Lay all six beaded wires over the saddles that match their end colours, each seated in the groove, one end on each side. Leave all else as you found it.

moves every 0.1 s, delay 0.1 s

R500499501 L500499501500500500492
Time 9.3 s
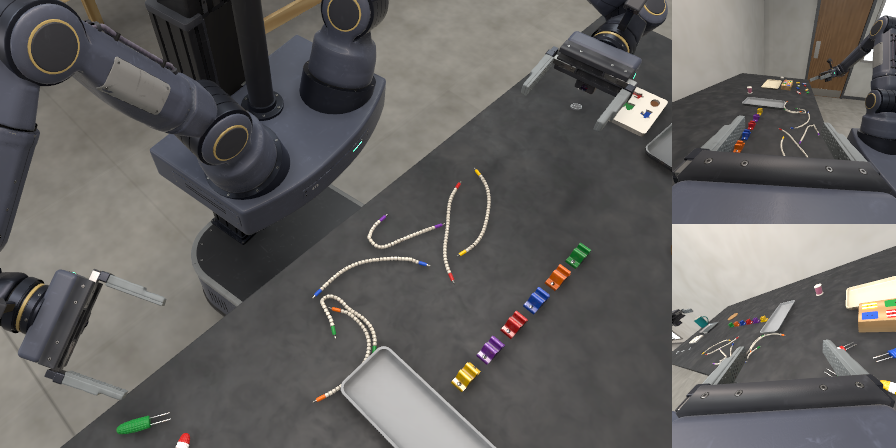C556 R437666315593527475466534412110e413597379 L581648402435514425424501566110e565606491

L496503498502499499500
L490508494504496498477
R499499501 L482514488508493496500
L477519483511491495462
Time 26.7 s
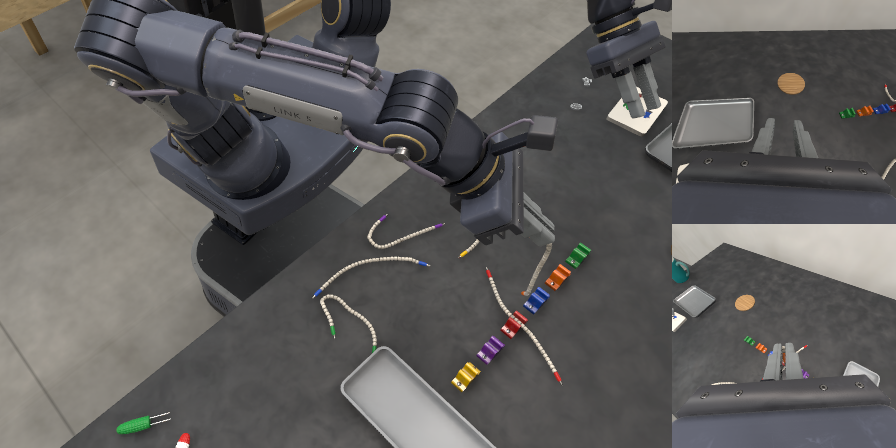C556 R561637338571569486481500402005e443593372 L624663414540565435415500448026e539589487

R536500516500504499500e539493521 L499499500
R540499515499504499500e544492529
R544500513499504498500e550496531
R544500509499505498500e549502528
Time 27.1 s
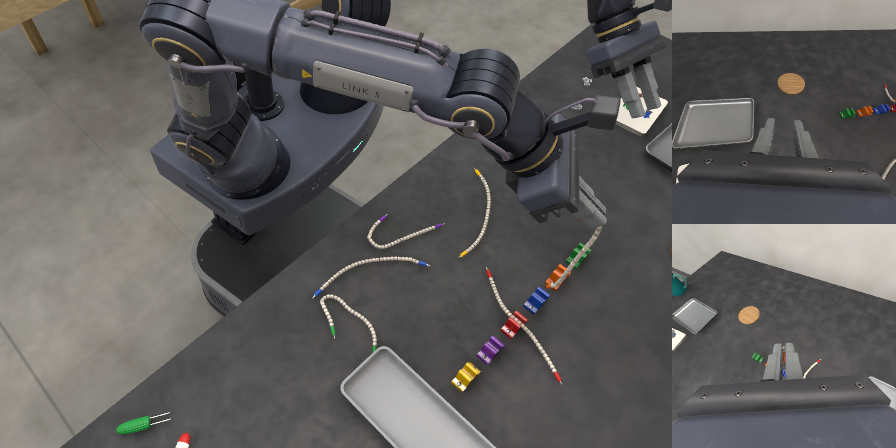C556 R578637344571568482476500403005e460591378 L624663414540564435415500448026e539589487

R541500504499505498500e546508523
R535501496499505498500e542511517
R532502489499504498500e540515512
R530505479499505498500e541520508
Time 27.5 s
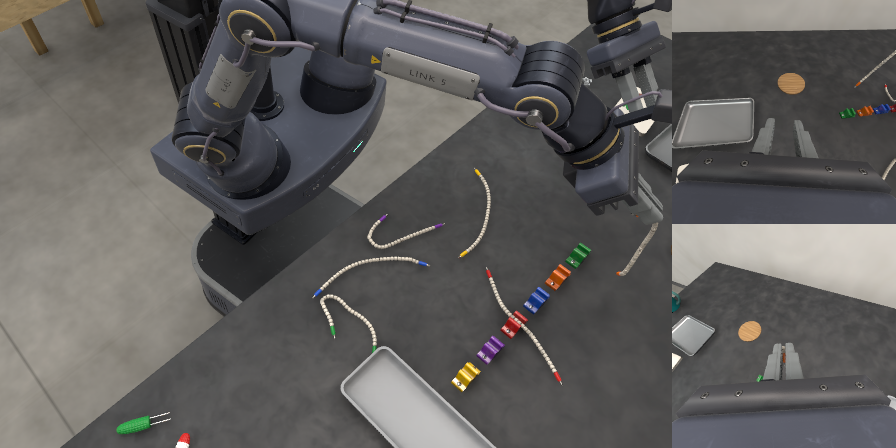C556 R595638345571566477469500405005e479594388 L624663414540565435415500448026e539589487

R528510474499506498500e542524506
R517522483500506498500e530517510
R503534497500506500500e517507517
R490540510500505501500e507499524
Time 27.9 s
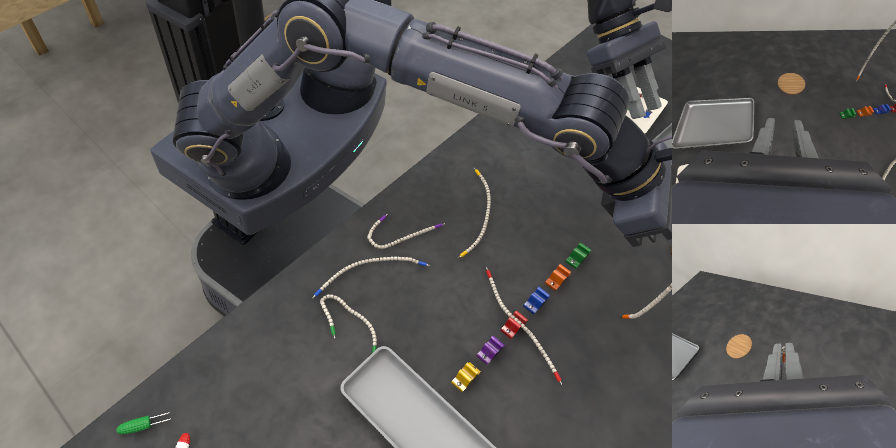C556 R605645337570565471462500407005e494602391 L624663414540565435415500448026e539589487

R483541516501504501500e504496528
R481542517501504502500e504497529
R481541517501504502500e506500527
R482542518501503502500e508503527
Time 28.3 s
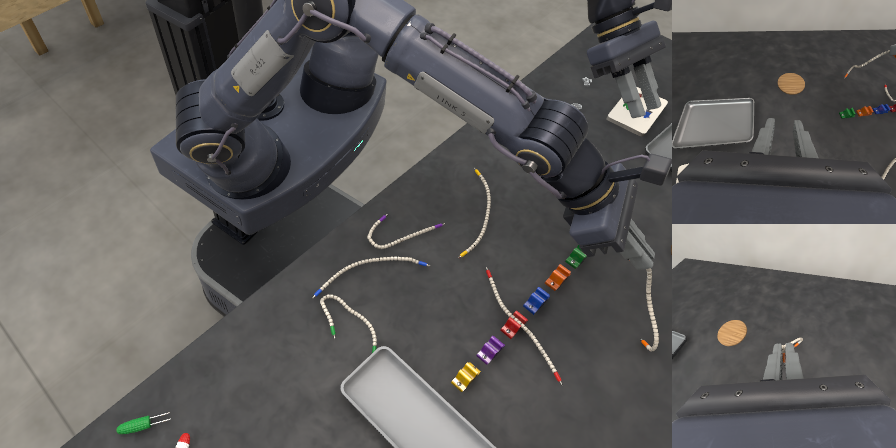C556 R599660342568566468457500410005e496600402 L624663414540564435415500448026e539589487

R481539517501503502500e506503522
R481537518500503502500e503501516
R480534520500504502500e501501514
R479529522501504502500e500500517
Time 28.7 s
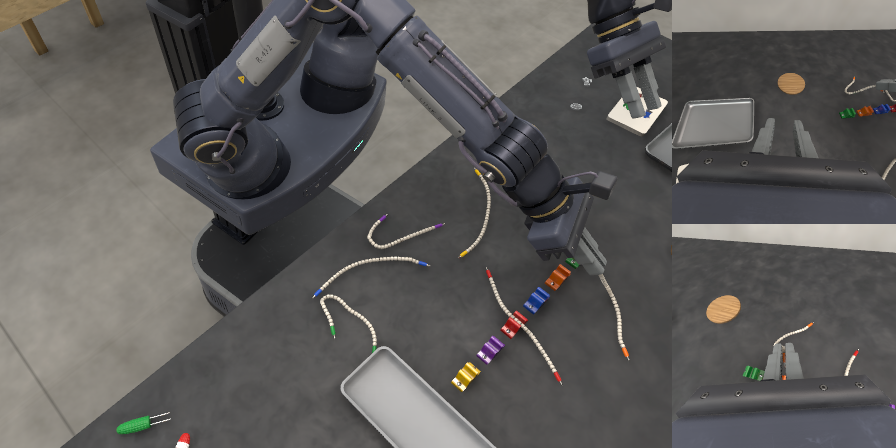C556 R592677349565568466453500412005e498601411 L624663414540565435415500448026e540589487

R478524523501504502500e499500519
R478520522501504501500e498499520
R478517522501503501500e496499519
R478513522501502502500e493496514
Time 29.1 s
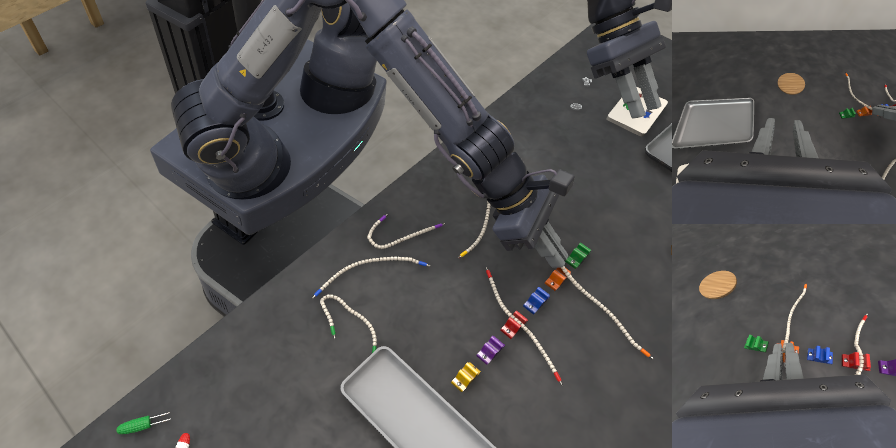C556 R583688360561570462447500415005e497600418 L624663414540565435415500448026e539589487

R480509521e490494509
R480507521e489493507
R480506520501500501500
R481504518
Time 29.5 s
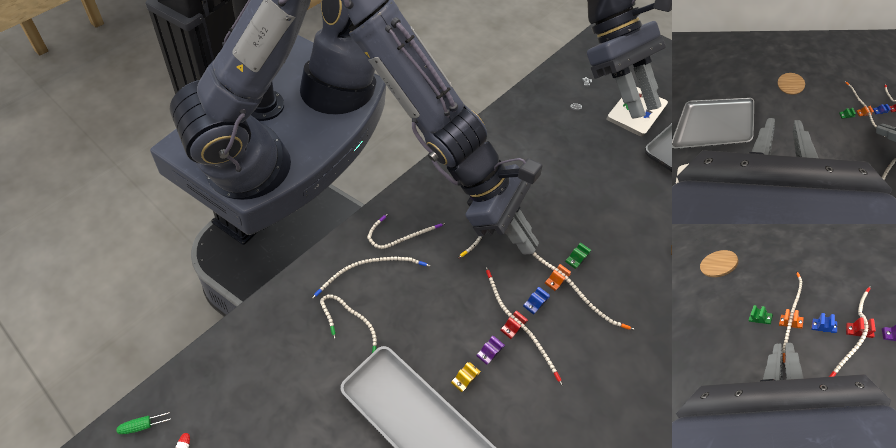C556 R575692369559571462446500416005e493598423 L624663414540565435415500448026e539589487

R484504516
R491502509
R496501503
hold
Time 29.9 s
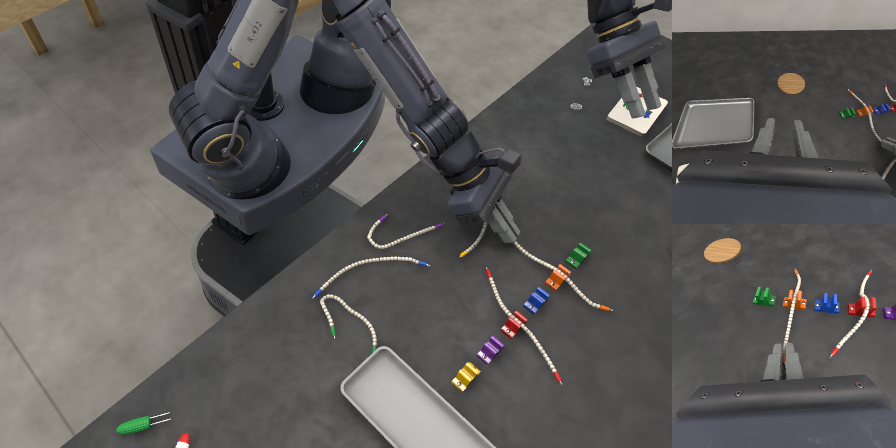C556 R570694374559572463447500416005e489596425 L624663414540565435415500448026e539589487

hold
hold
hold
hold
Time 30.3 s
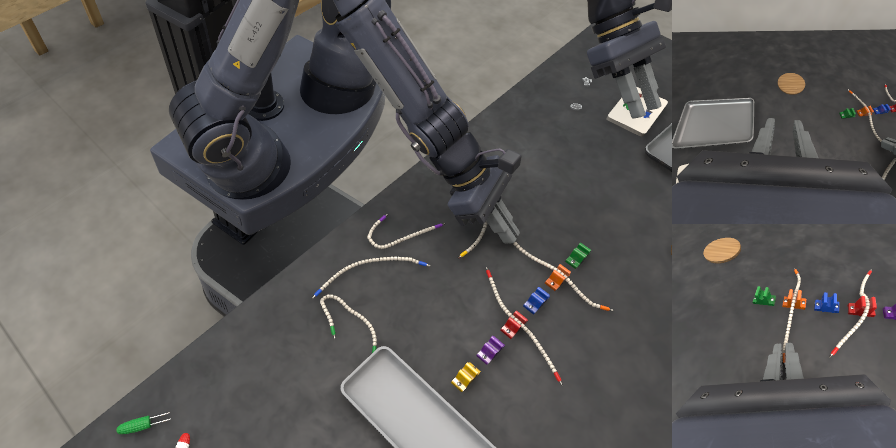C556 R570694374558572463447500416005e489596425 L624663414540565435415500448026e540589487

R499499499
hold
hold
hold
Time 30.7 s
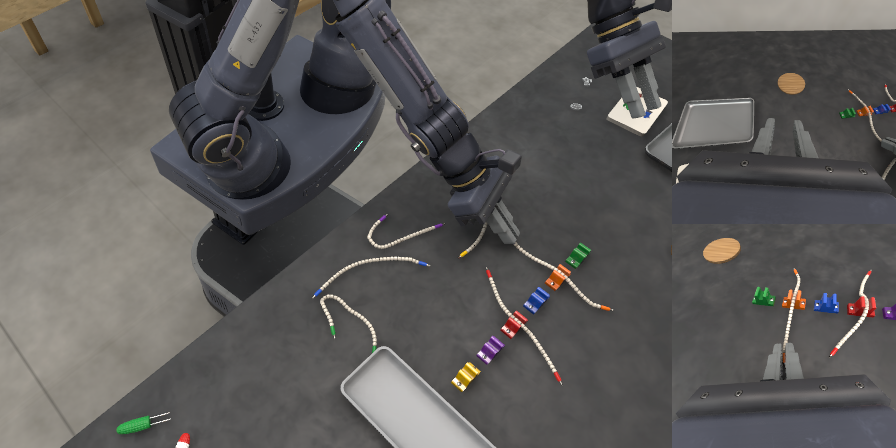C556 R570694374558572463447500416005e489596425 L624663414540565435415500448026e539589487

hold
hold
hold
hold
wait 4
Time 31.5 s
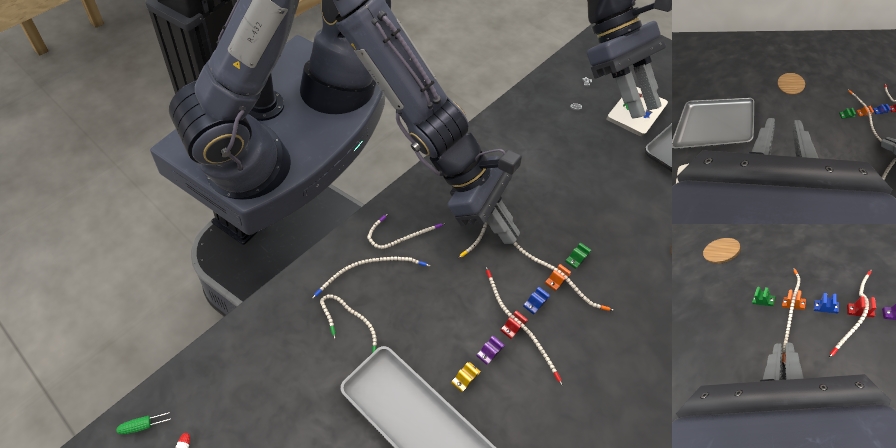C556 R570694374558572463446500416005e489596425 L624663414540565435415500448026e539589487

hold
R499499500500500500515
hold
hold
hold
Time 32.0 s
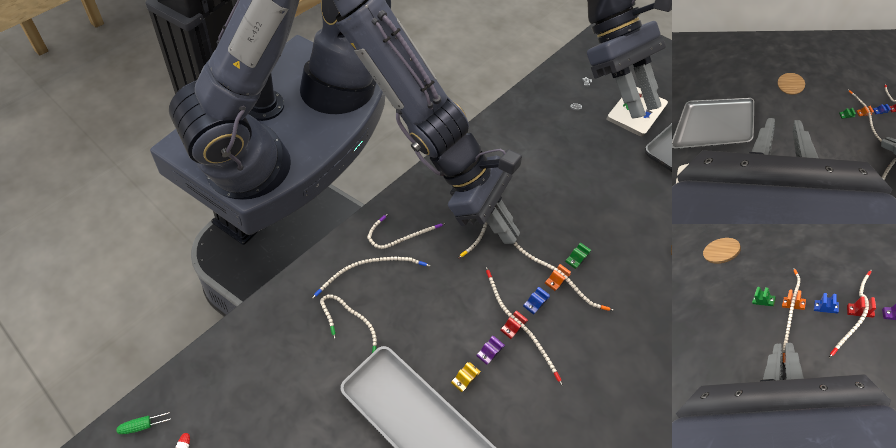C556 R570694374558572463447500416005e489596425 L624663414540565435415500448026e539589487

hold
hold
hold
hold
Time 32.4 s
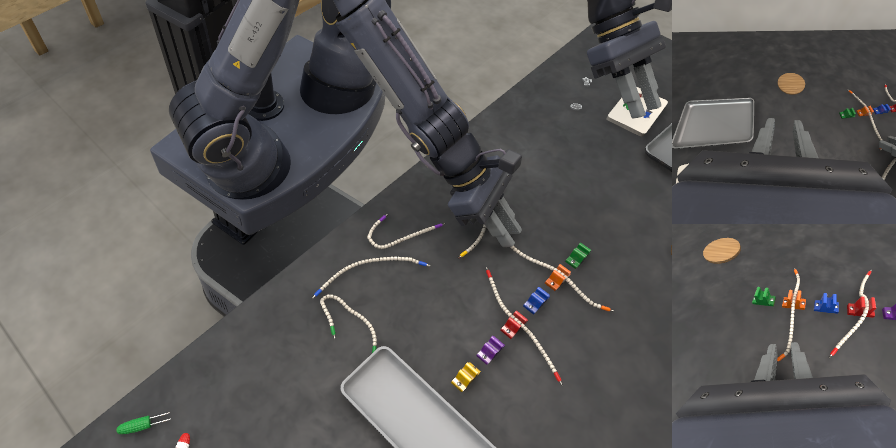C556 R570694374558572463447500416020e489596425 L624663414540565435415500448026e539589487

hold
hold
hold
hold
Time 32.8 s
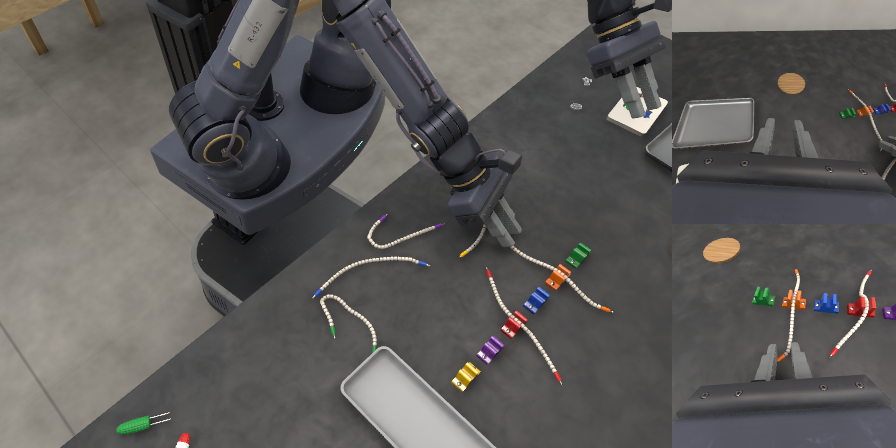C556 R570694374558572463447500416020e489596425 L624663414540565435415500448026e539589487

hold
hold
R496487500500498500500
R494476500500496500500
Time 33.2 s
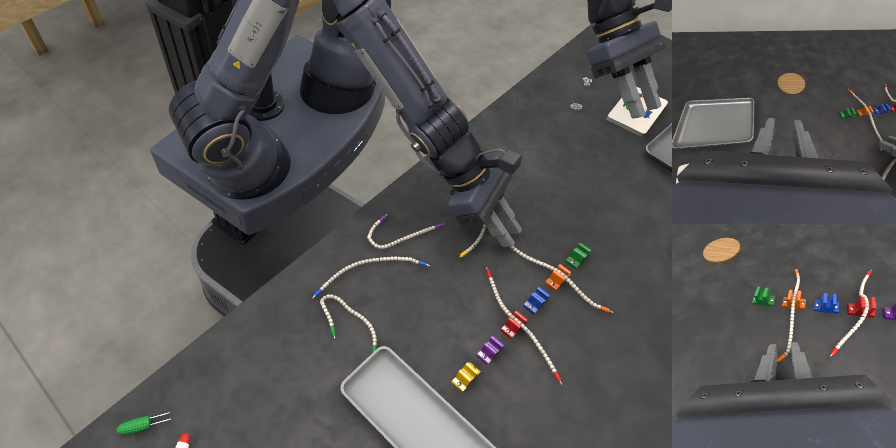C556 R570694374558572463447500415020e489596425 L624663414540565435415500448026e539589487

R491474500500491500500
R490481498500487500500
R491489497500483500500
R494495500500481501503
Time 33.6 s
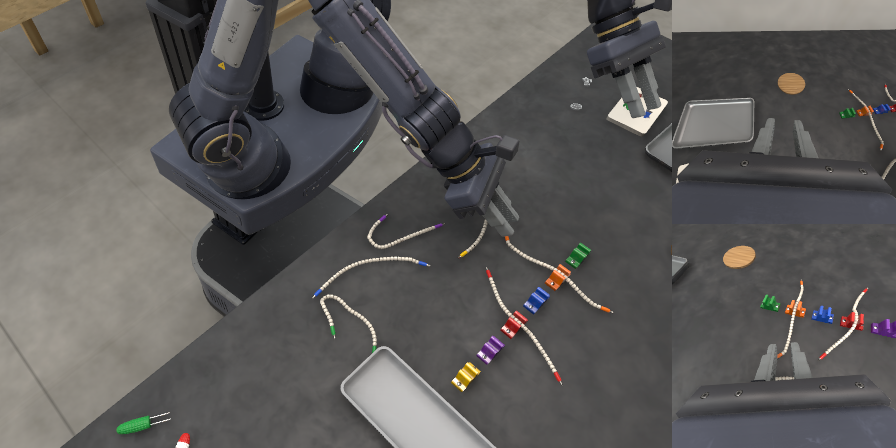C556 R566684373563572472459500409020e480590419 L624663414540564435415500448026e540589487

R496497502500480500500
R496498502501480500500
R494498501501480500500
R494499502500480500500
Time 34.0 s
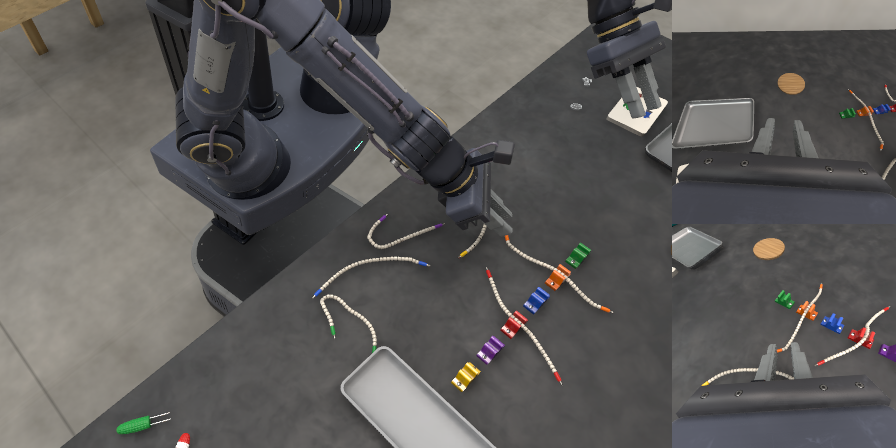C556 R565684374568573491487500401022e470588397 L624663414540564435415500448026e540589487

R494500501500480500500
R493501501500480500500
R493500501500480500500
R492501501501479500500
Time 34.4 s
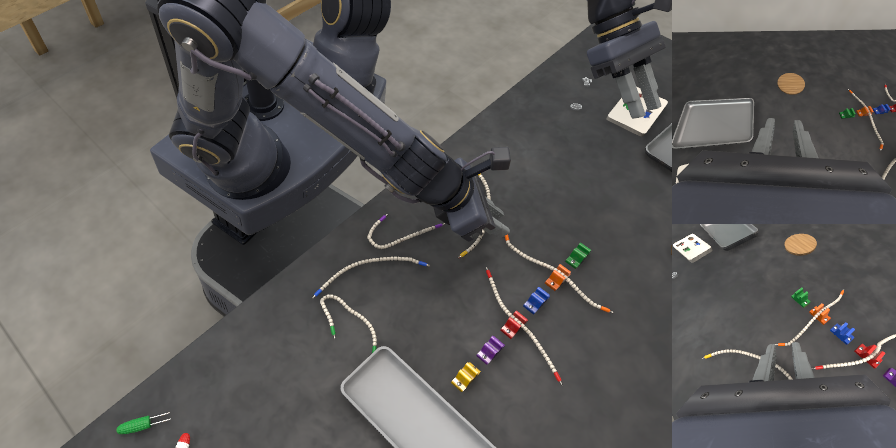C556 R562684374568573510515499401023e464591382 L624663414540565435415500448026e539589487

R492502501501479500500
R492502501500480500503
R492501501500481500500
R492501501500481501500
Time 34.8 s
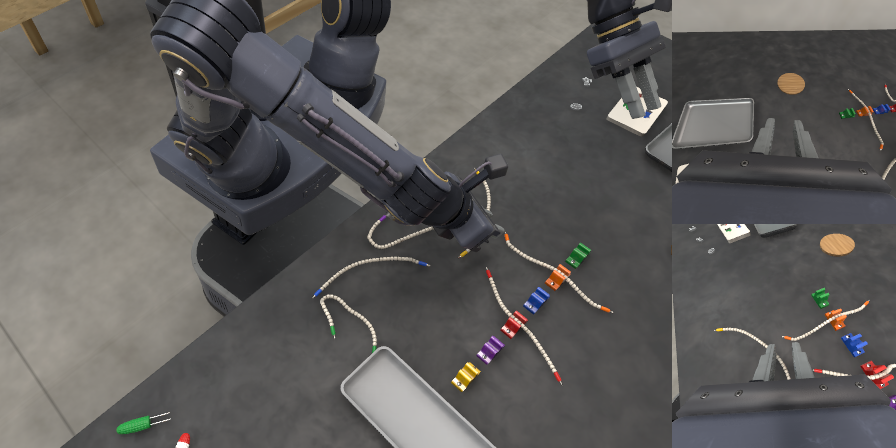C556 R559685374562573529543499410023e463594375 L624663414540565435415500448026e539589487

R492502501500481501500
R492501501500482500500
R493501500500486500500
R495501500500490500500
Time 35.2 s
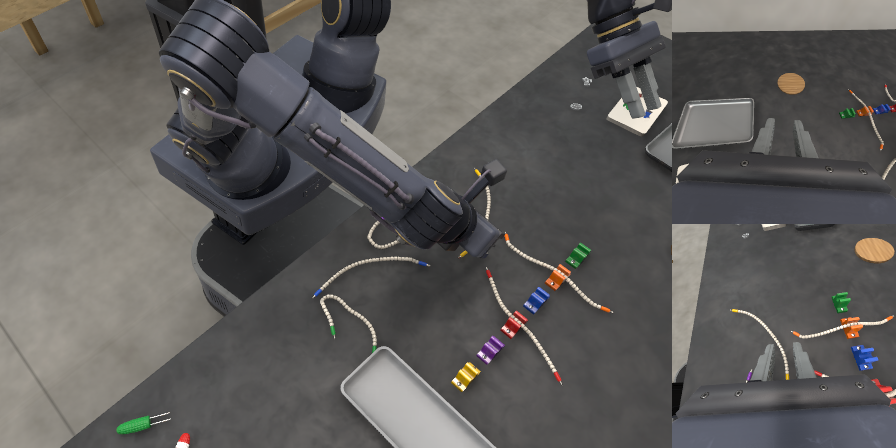C556 R556686375552573544565500424026e465597370 L624663414540565435415500448026e539589487

R497500500500494500500
hold
hold
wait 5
R502507503500500500492
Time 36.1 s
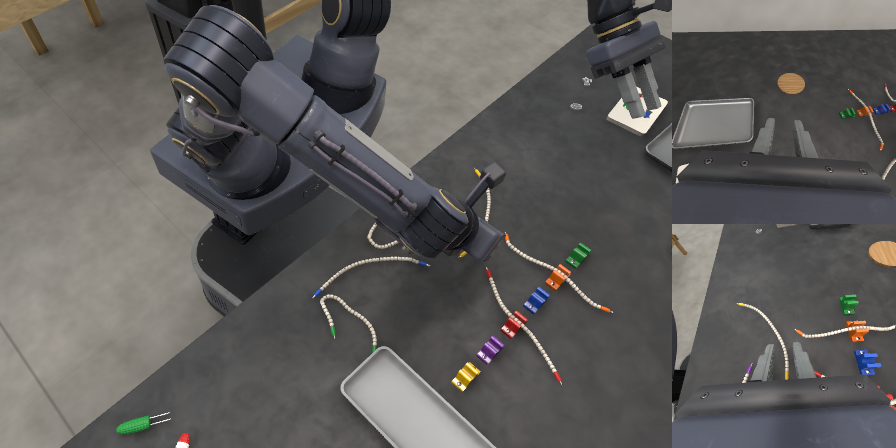C556 R555686374548573548570500429026e466599369 L624663414540565435415500448026e539589487

R504514505
R505519506
R504517505
R502515503
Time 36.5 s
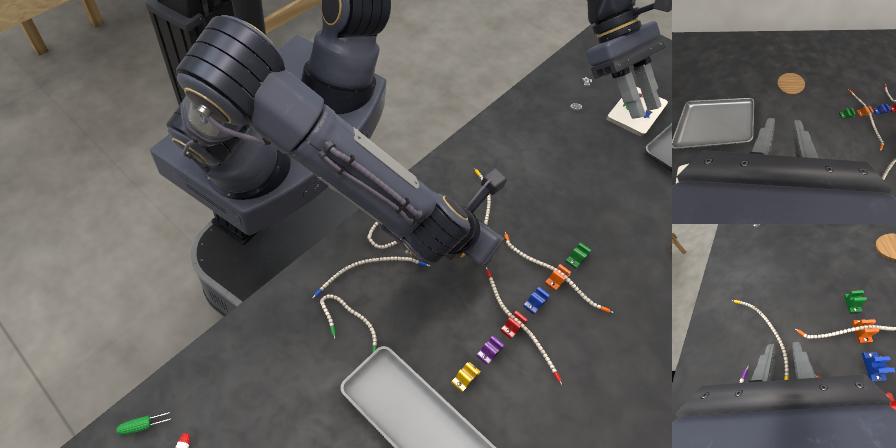C556 R557692376548573548570500429018e469601367 L624663414540565435415500448026e539589487

R501512501
R500507501
R499502501
hold
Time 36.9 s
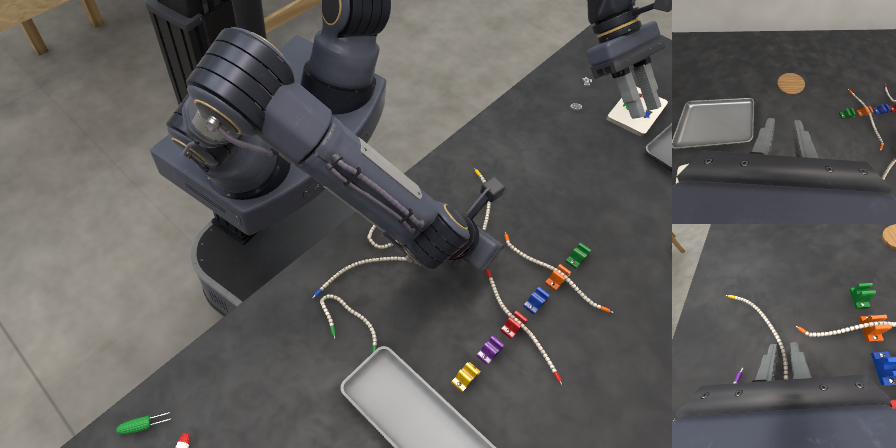C556 R558696376548573548570500429018e471603366 L624663414540565435415500448026e539589487

R499500501500500500482
hold
hold
hold
hold
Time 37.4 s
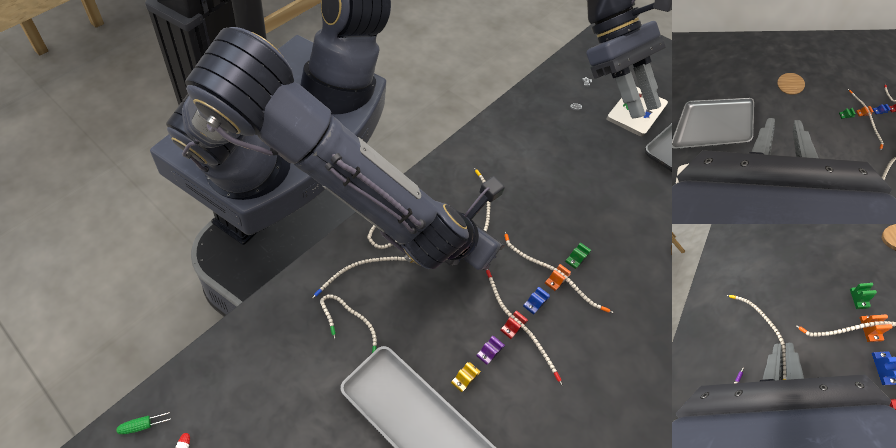C556 R558696377548573548570500429005e471603366 L624663414540565435415500448026e539589487

hold
hold
hold
hold
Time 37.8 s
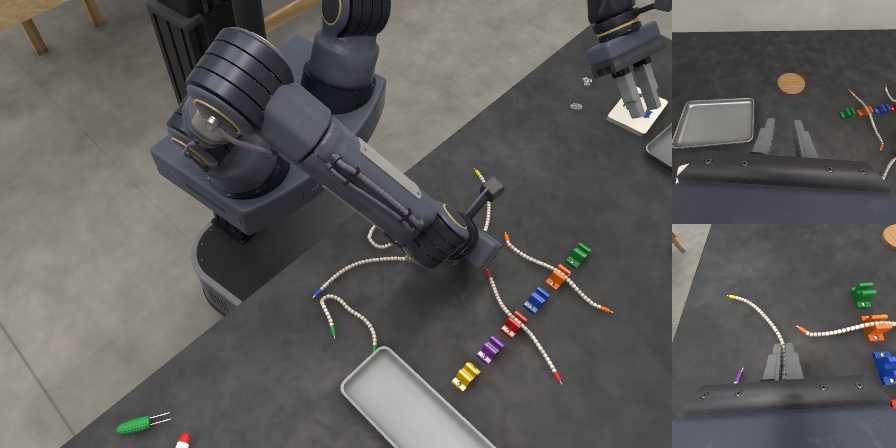C556 R558696377548573548570500429005e471603366 L624663414540565435415500448026e539589487

hold
hold
hold
R501488501500503500500
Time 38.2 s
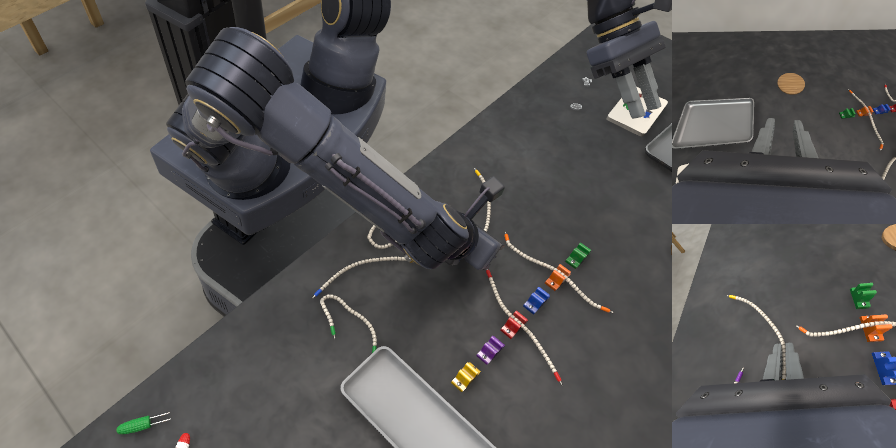C556 R558696377548573548570500429005e471603366 L624663414540565435415500448026e539589487

R502474502501506499500
R503458503501509499500
R503449503501511499500
R503444503501512499500
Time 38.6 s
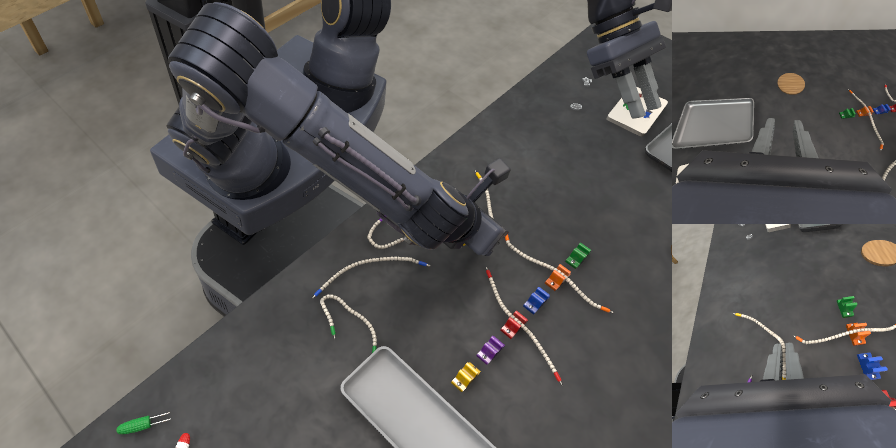C556 R559684377553572544563500423005e467598370 L624663414540565435415500448026e539589487

R502444501501512498500
R501450496500512498500
R499457489500512499500
R496465482501514500500
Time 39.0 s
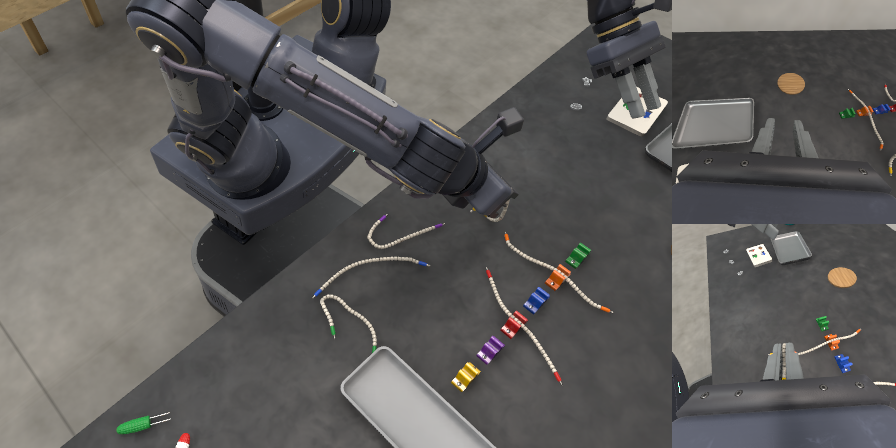C556 R560663376562571534549500413005e456590379 L624663414540565435415500448026e539589487

R494471475501517499500
R492476467500519499500
R490480462500520500500
R489483457500520500500
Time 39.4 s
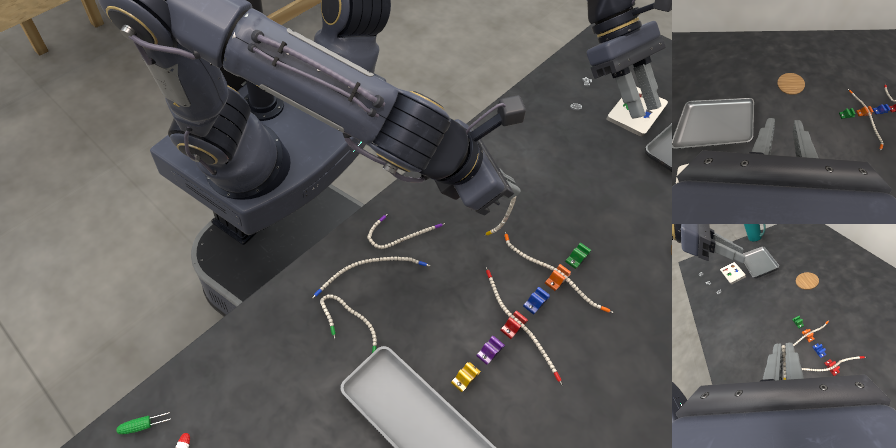C556 R557651365569570518526500403005e449588384 L624663414540565435415500448026e540589487

R489487455499520500500
R488490450499519499500
R488493446500519499500
R488496442500518499500
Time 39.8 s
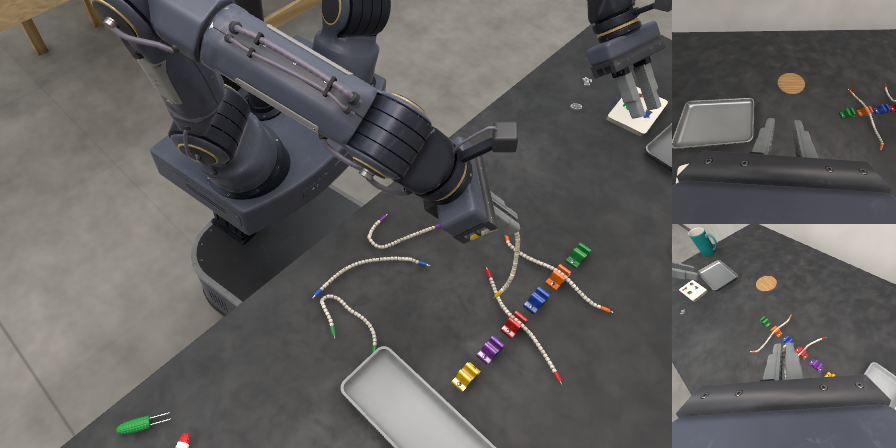C556 R552646345571570499498500400005e445587385 L624663414540565435415500448026e540589487

R490499443499518499500
R494501447499518499500
R499501450499518499500
R506502455499517499500
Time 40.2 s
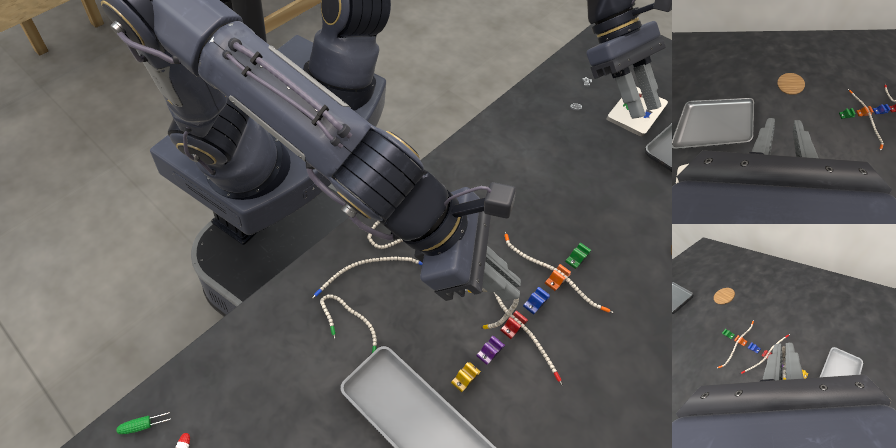C556 R549646322569569480472500404005e449588383 L624663414540565435415500448026e539589487

R511502460499517498500
R518503464499518498500
R523504468499519498500
R522509475499518499500
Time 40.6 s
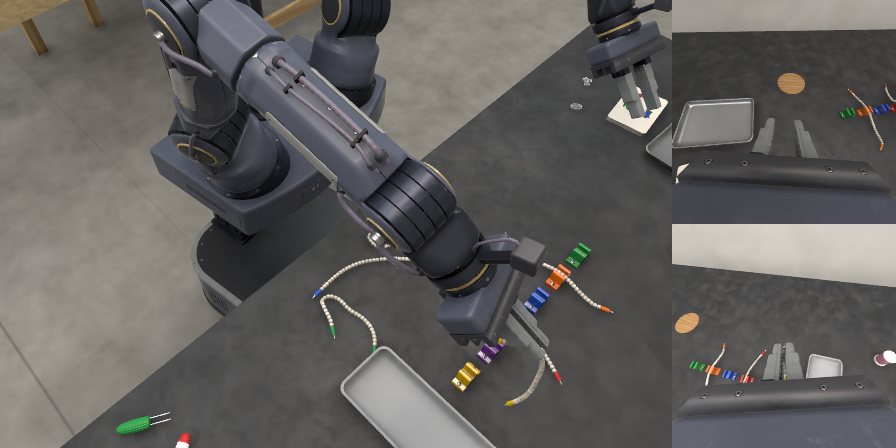C556 R555648305564568463449501414005e460591381 L624663414540565435415500448026e539589487

R515516484498516499500e542509513
R503527497499511500500e532505518
R492535510500506501500e519501518
R484540516501503501500e510499515
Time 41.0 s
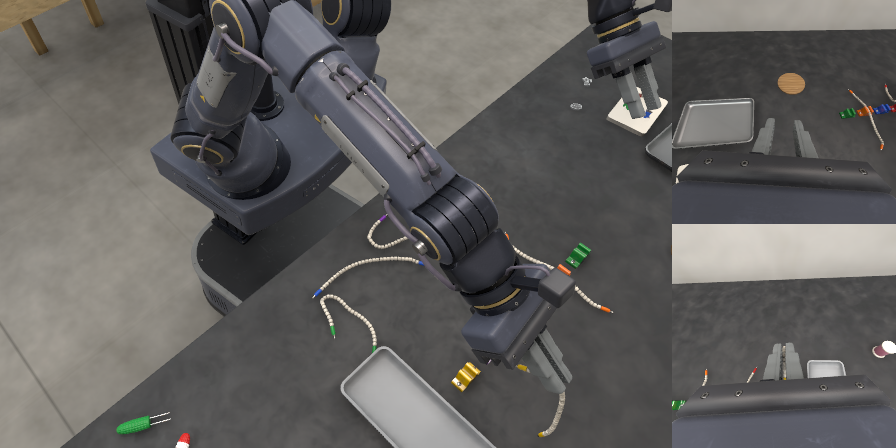C556 R559656300556567451434500425005e476594385 L624663414540565435415500448026e539589487

R481541519502502502500e507499513
R480539519502502502500
R480538519502502502500
R480535520501502502500
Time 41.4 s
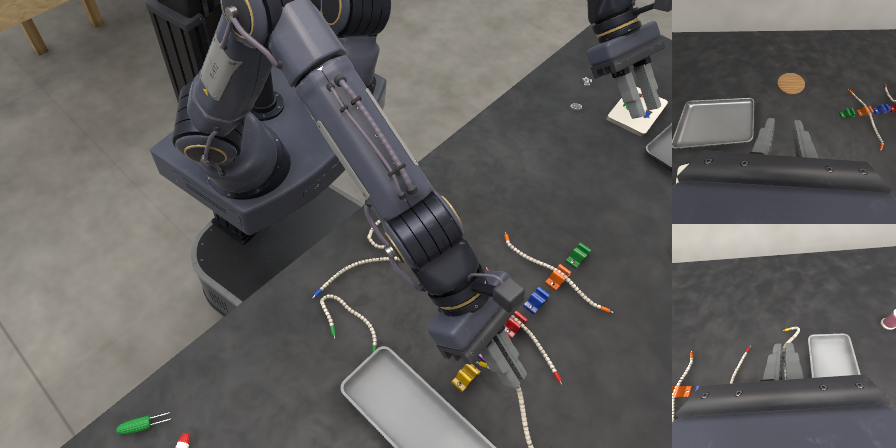C556 R552673307553569450431500427005e479593390 L624663414540565435415500448026e539589487

R479530521501502502500
R480525522502502501500
R479523523502502501500
R479521522501502501500
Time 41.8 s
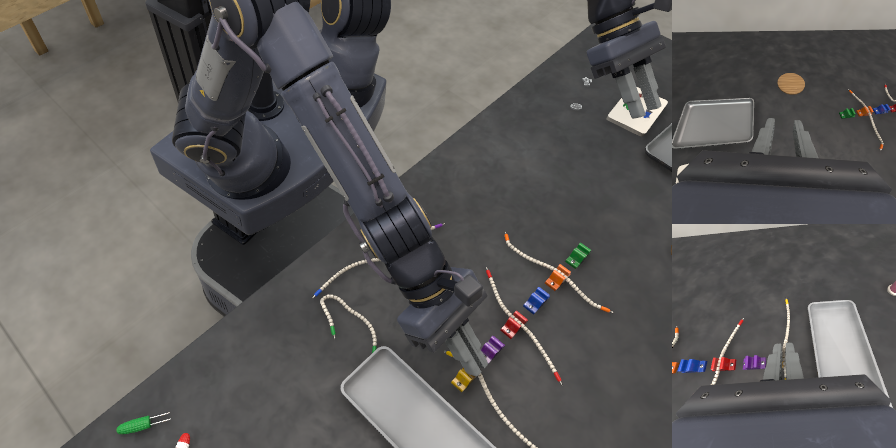C556 R544685316550571450429500429005e476592389 L624663414540565435415500448026e539589487

R480518520501501501500
R482516517
R485512514501500501500
R491506508
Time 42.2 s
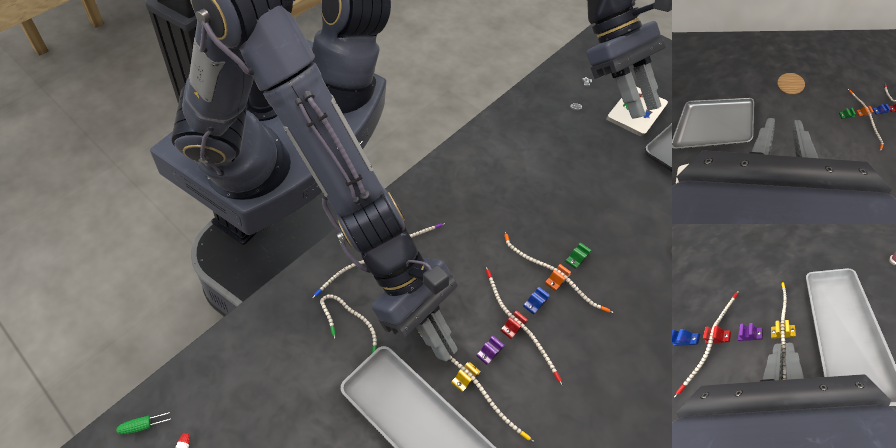C556 R537692323548572450428500431005e471591388 L624663414540565435415500448026e539589487

hold
hold
hold
hold
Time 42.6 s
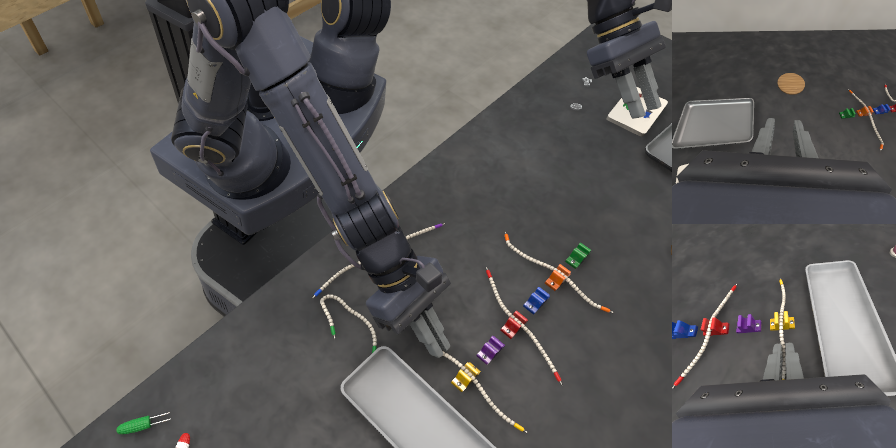C556 R535694325548573451428500430005e470591387 L624663414540565435415500448026e539589487

hold
hold
hold
hold
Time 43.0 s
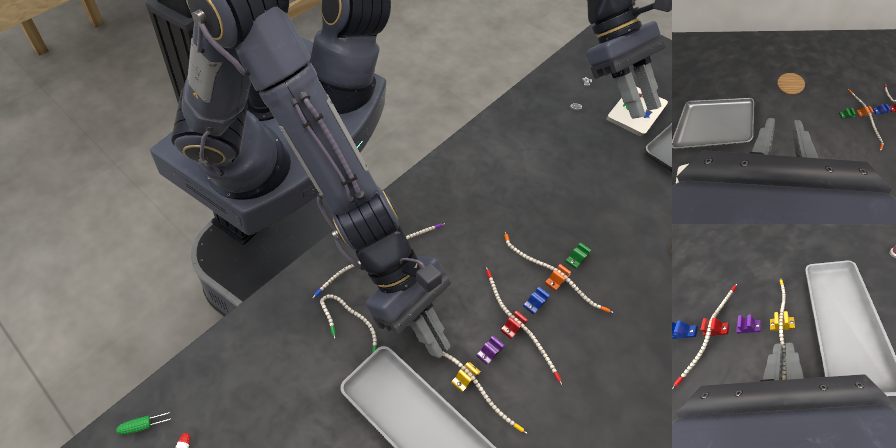C556 R535694325548573451428500430005e470591387 L624663414540565435415500448026e539589487

hold
hold
hold
R500499501500500500515
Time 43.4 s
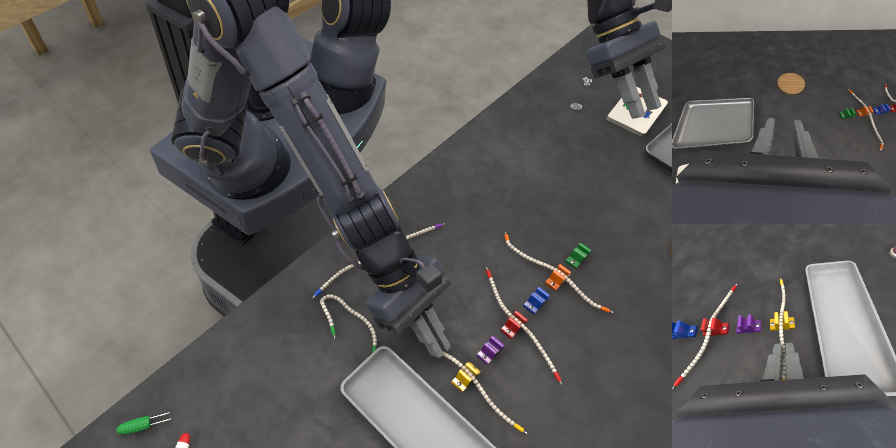C556 R535694325548573451428500430005e470591387 L624663414540565435415500448026e539589487

hold
hold
hold
hold
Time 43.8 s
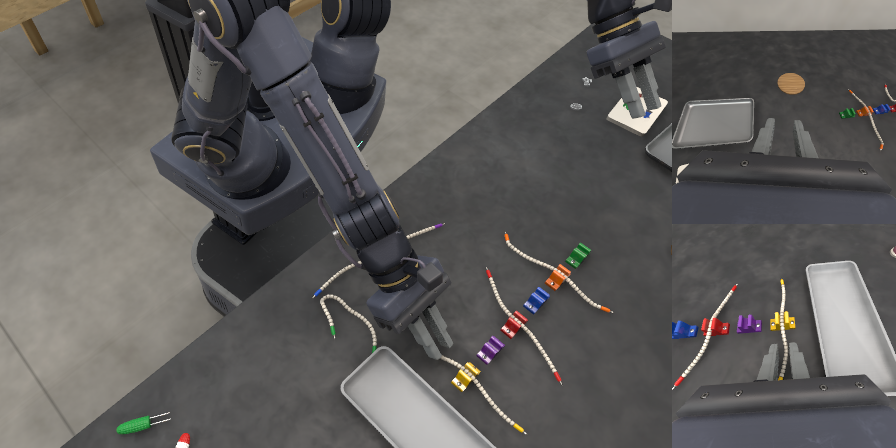C556 R535694325548573451428500430020e470591388 L624663414540565435415500448026e539589487

hold
hold
hold
hold
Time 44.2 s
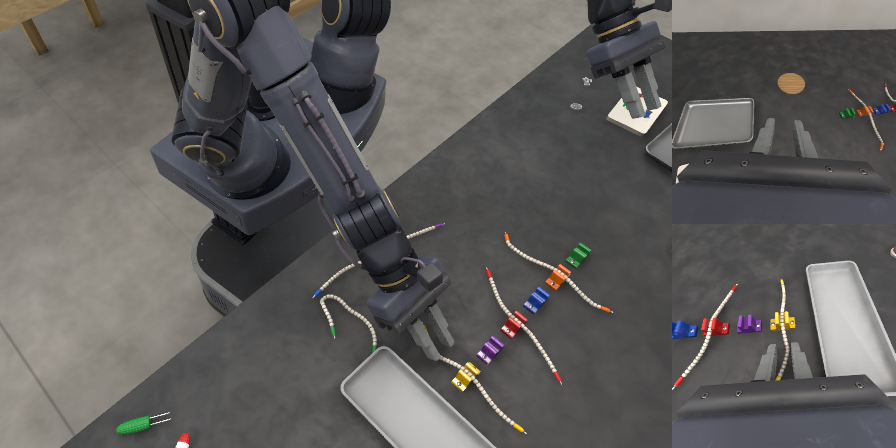C556 R535694325548573451428500430020e470591388 L624663414540565435415500448026e539589487

hold
hold
hold
hold
